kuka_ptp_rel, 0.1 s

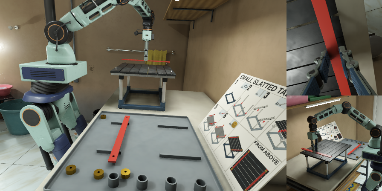R joints -10 52 61 77 -45 77 -108, 448 400 267, 0 0 -100, 2 100 0, 23. Torso joints 418. Base. Camera 474 -890 362, -2 96 -28, 100 4 5

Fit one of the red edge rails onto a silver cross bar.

GRIP(12.4)
